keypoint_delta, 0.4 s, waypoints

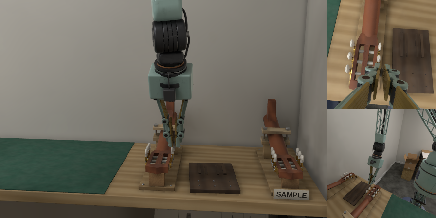R 36 364 1310, 6 93 35, 99 -1 -13, 8. Camera 513, 0 20 98, 100 -1 0

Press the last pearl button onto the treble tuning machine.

R494520501504500500488500503
